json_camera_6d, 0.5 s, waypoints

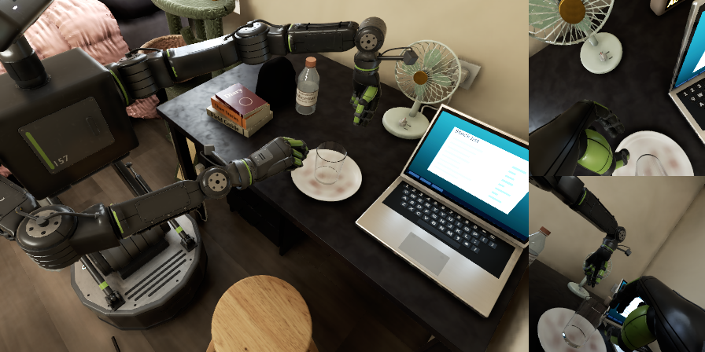R 74 -39 782, 64 16 75, 59 -73 -35, 25, tips 15 27 124, 24 67 125, 6 67 125, -10 40 66, -21 39 59. L 263 -152 886, -29 92 27, -57 6 -82, 25, tips 15 -27 124, 24 -66 125, 7 -67 125, -10 -40 66, -22 -39 60. Camera 1431, 0 -65 -76
{"right": {"position": [0.074, -0.039, 0.782], "rotation": [-0.491, -0.659, 0.569, 0.585, -0.734, -0.345], "gripper": 0.025, "thumb": [0.015, 0.027, 0.124], "index": [0.024, 0.067, 0.125], "middle": [0.006, 0.067, 0.125], "ring": [-0.010, 0.040, 0.066], "little": [-0.021, 0.039, 0.059]}, "left": {"position": [0.263, -0.152, 0.886], "rotation": [0.768, 0.395, -0.503, -0.568, 0.060, -0.821], "gripper": 0.025, "thumb": [0.015, -0.027, 0.124], "index": [0.024, -0.066, 0.125], "middle": [0.007, -0.067, 0.125], "ring": [-0.010, -0.040, 0.066], "little": [-0.022, -0.039, 0.060]}}

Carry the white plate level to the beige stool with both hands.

{"right": {"position": [0.078, 0.021, 0.855], "rotation": [-0.491, -0.659, 0.570, 0.584, -0.734, -0.346], "gripper": 0.025, "thumb": [0.015, 0.027, 0.124], "index": [0.024, 0.067, 0.125], "middle": [0.006, 0.067, 0.125], "ring": [-0.010, 0.040, 0.066], "little": [-0.021, 0.039, 0.059]}, "left": {"position": [0.259, -0.088, 0.955], "rotation": [0.768, 0.394, -0.504, -0.569, 0.059, -0.820], "gripper": 0.025, "thumb": [0.015, -0.027, 0.124], "index": [0.024, -0.066, 0.125], "middle": [0.006, -0.067, 0.125], "ring": [-0.010, -0.040, 0.066], "little": [-0.021, -0.039, 0.060]}}
